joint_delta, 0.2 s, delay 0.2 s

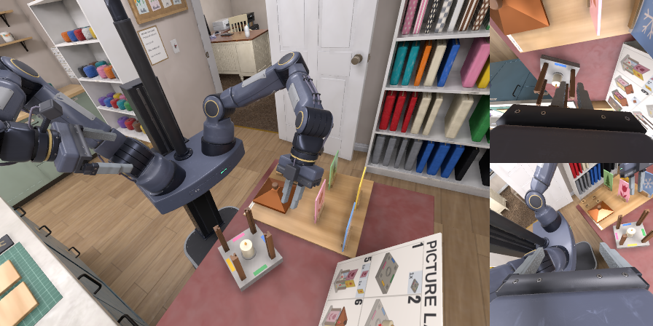R joints -9 -15 -25 103 20 103 96, 256 -239 402, -10 74 -66, 94 -15 -31, 110. L joints 19 60 58 76 -43 67 -53, 556 26 175, -2 -47 -88, 100 -3 0, 21. Torso joints 580. Base. Camera 815 -276 663, -63 45 -63, 69 70 -18

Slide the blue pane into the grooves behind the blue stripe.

R500500500500500501501500 L511545490335493535471500 B500500500
